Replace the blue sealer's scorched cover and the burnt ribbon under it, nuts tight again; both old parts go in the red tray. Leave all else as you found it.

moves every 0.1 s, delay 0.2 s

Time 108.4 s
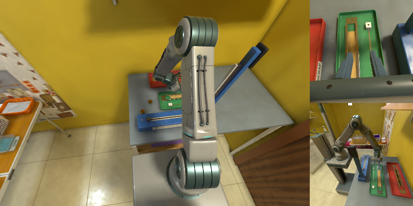C554 R548662386570571509512500401033e527546337 E492554

R495495444e497480477
R495495445
R495496451
R496497461
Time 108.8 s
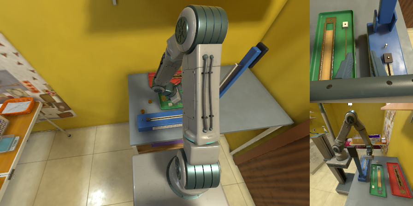C554 R546660363570571509512500401033e525538328 E492554

R498498476
hold
R500500498
hold
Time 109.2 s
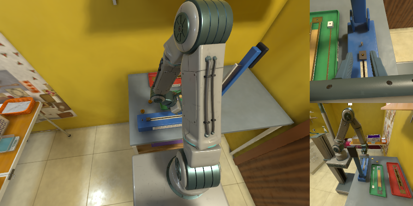C554 R544659352570571508512500401033e524535323 E492554

hold
R502504501
R505509501
R509515502
R512519502
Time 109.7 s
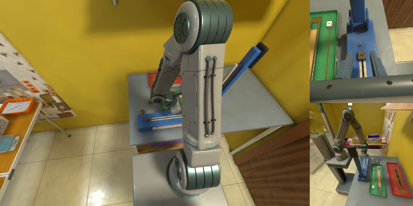C554 R545660352570571508512500401033e524536325 E492554

R512520502
R509519501
R506515500
R503512500
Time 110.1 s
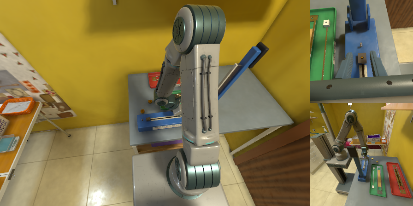C554 R549667353570571508512499401033e524541332 E492554

R502509501
R501506500
R500503500
hold
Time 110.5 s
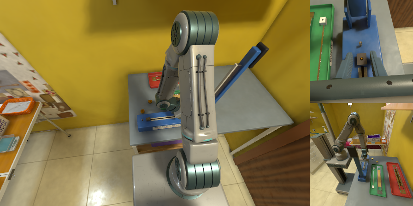C554 R551672353571570508512499401033e524544335 E492554

hold
R500500500500500501497
hold
hold
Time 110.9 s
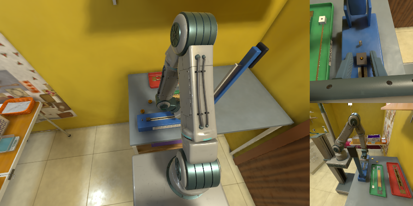C554 R551673353570571508512500401033e524545335 E492554

hold
R500500500500500500481
hold
hold
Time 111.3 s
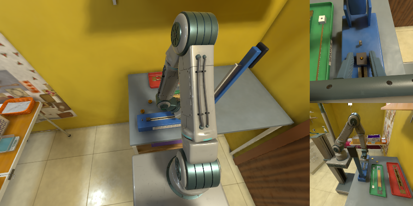C554 R551673353570571508512500401019e524544335 E492554

hold
R500498500
R500494500
R500489500
R500485500
R500485500
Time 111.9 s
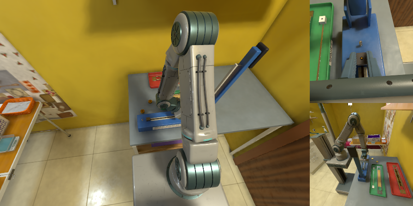C554 R551671353570571508512500401019e524543333 E492554

R500487500
R501492500
hold
R500499500
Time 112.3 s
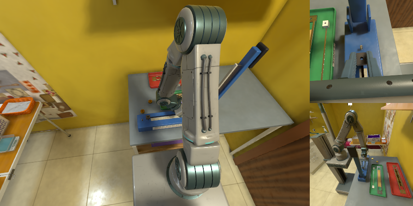C554 R551665353570571508512500401019e525538328 E492554

hold
hold
R502500511
R505499524
R509499539
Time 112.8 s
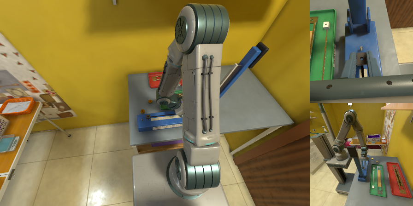C554 R551665355570571508512500401019e526539329 E492554

R511500549
R512502555e512516519
R512504556e512519522
R512507556e510522523
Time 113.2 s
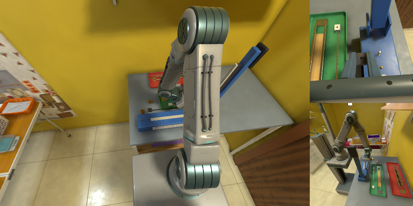C554 R555665370570571507511499401019e529543334 E492554

R511509556e508525523
R511509556e507528523
R512509555e508529523
R512510555501499500500e508531523
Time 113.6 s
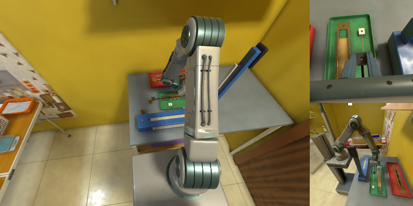C554 R560668393570571507511499401019e533553344 E492554

R511510556e507534523
R511510556e506538523
R511510556e506541522
R512510556e505545521
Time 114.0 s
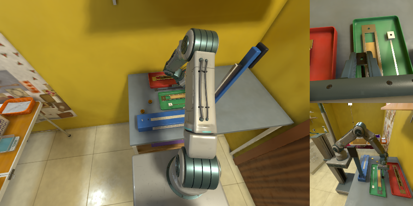C554 R565673418570571508512499401019e536567353 E492554

R511511553e503549520
R508517541e500546516
R504524526e500541512
R501525512
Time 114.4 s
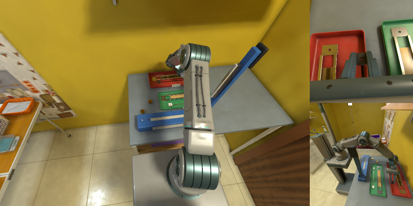C554 R570676437570571508511499401019e538586361 E492554

R500521504
R499513500
R499508499
R500504500
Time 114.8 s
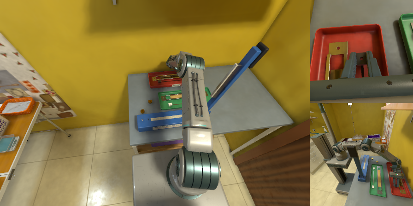C554 R571686441570571508512500401019e538595363 E492554

hold
hold
hold
R500500500500500500511
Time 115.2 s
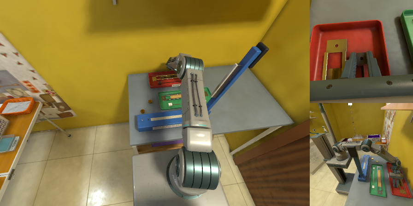C554 R571687441570571508512500401019e538596363 E492554

hold
hold
hold
R500495500
R500488500
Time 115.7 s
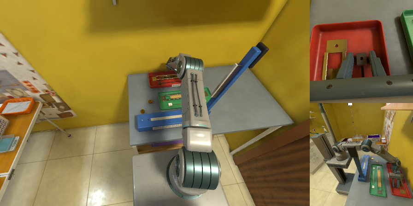C554 R571687441570571508512500401030e538596363 E492554

R500479498
R501473493
R504473483
R507480469
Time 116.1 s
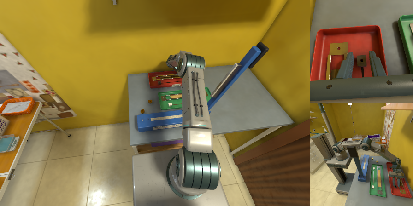C554 R571680440570571509512500401030e538589362 E492554

R510489456500500500503
R512495448
R513498444e507461480
R513499442499500500500e507465480
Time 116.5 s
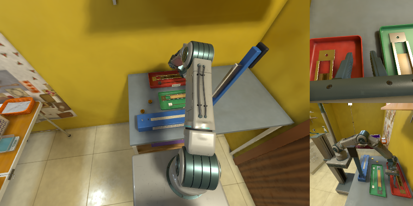C554 R574674425570571509513500401033e540572355 E492554

R512499442e505468480
R512499442
R511500448
R509500459
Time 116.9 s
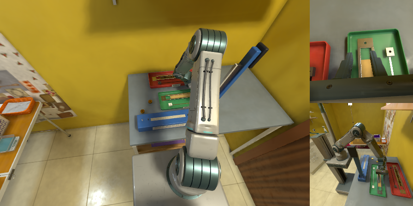C554 R579674401570571509513500401033e542558347 E492554

R506500475
R503500489
R501500497
R500500500500500500500
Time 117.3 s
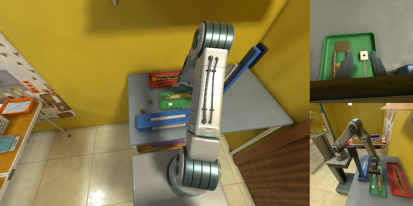C554 R582673389570571509513500401033e542553343 E492554

hold
hold
R502504500
R505508500500500500497
R509515501
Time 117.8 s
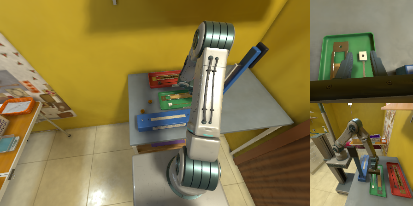C554 R582674389570571509513500401033e542553343 E492554

R511520501
R510521501
R508518500
R505515500
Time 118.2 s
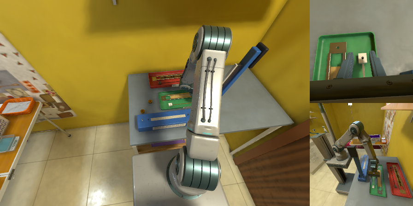C554 R586681389570571509513500401030e543559347 E492554

R503512500
R501509500
R501506500
hold
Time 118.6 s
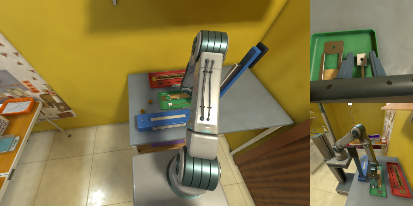C554 R588687389570571509513500401030e544563350 E492554

hold
hold
R500500500500501500496
hold
